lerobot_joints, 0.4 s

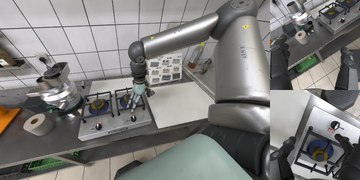R joints 128 36 -124 121 -74 27 58, 428 -214 1030, -12 -10 -99, -33 94 -5, 98, tips 0 -58 145, 23 102 129, 0 57 147, -23 98 133. L joints 104 143 -74 129 -64 45 134, 279 477 1160, 73 -46 -51, -65 -70 -30, 126, tips 0 76 145, 23 -74 147, 0 -74 147, -23 -74 147. Torso joints 743. Base. Head -24 45. Camera 127 -32 1472, 65 -28 -71, -40 -92 0
{"right_j1.pos": 128.1, "right_j2.pos": 35.9, "right_j3.pos": -124.0, "right_j4.pos": 120.6, "right_j5.pos": -73.6, "right_j6.pos": 26.5, "right_j7.pos": 57.8, "right_grip.pos": 78, "right_thumb_x.pos": 0.0, "right_thumb_y.pos": -58.2, "right_thumb_z.pos": 145.3, "right_index_x.pos": 23.0, "right_index_y.pos": 102.1, "right_index_z.pos": 129.1, "right_middle_x.pos": 0.0, "right_middle_y.pos": 57.4, "right_middle_z.pos": 147.1, "right_ring_x.pos": -23.0, "right_ring_y.pos": 98.3, "right_ring_z.pos": 132.9, "left_j1.pos": 104.1, "left_j2.pos": 143.1, "left_j3.pos": -74.4, "left_j4.pos": 128.7, "left_j5.pos": -64.4, "left_j6.pos": 44.8, "left_j7.pos": 134.4, "left_grip.pos": 100, "left_thumb_x.pos": 0.0, "left_thumb_y.pos": 75.7, "left_thumb_z.pos": 144.9, "left_index_x.pos": 23.0, "left_index_y.pos": -74.1, "left_index_z.pos": 146.5, "left_middle_x.pos": 0.0, "left_middle_y.pos": -74.1, "left_middle_z.pos": 146.5, "left_ring_x.pos": -23.0, "left_ring_y.pos": -74.1, "left_ring_z.pos": 146.5, "t1.pos": 742.5, "forward.pos": 0.0, "left.pos": 0.0, "turn_left.pos": 0.0, "pan.pos": -23.7, "tilt.pos": 45.1}

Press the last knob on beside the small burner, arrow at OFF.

{"right_j1.pos": 132.8, "right_j2.pos": 34.0, "right_j3.pos": -130.1, "right_j4.pos": 115.3, "right_j5.pos": -75.5, "right_j6.pos": 31.3, "right_j7.pos": 36.7, "right_grip.pos": 79, "right_thumb_x.pos": 0.0, "right_thumb_y.pos": -59.9, "right_thumb_z.pos": 145.1, "right_index_x.pos": 23.0, "right_index_y.pos": 101.8, "right_index_z.pos": 129.4, "right_middle_x.pos": 0.0, "right_middle_y.pos": 58.4, "right_middle_z.pos": 147.0, "right_ring_x.pos": -23.0, "right_ring_y.pos": 102.2, "right_ring_z.pos": 129.1, "left_j1.pos": 104.1, "left_j2.pos": 143.1, "left_j3.pos": -74.4, "left_j4.pos": 128.7, "left_j5.pos": -64.4, "left_j6.pos": 44.7, "left_j7.pos": 134.5, "left_grip.pos": 100, "left_thumb_x.pos": 0.0, "left_thumb_y.pos": 75.8, "left_thumb_z.pos": 144.9, "left_index_x.pos": 23.0, "left_index_y.pos": -74.1, "left_index_z.pos": 146.5, "left_middle_x.pos": 0.0, "left_middle_y.pos": -74.1, "left_middle_z.pos": 146.5, "left_ring_x.pos": -23.0, "left_ring_y.pos": -74.1, "left_ring_z.pos": 146.5, "t1.pos": 742.4, "forward.pos": 0.0, "left.pos": 0.0, "turn_left.pos": 0.0, "pan.pos": -23.6, "tilt.pos": 45.1}
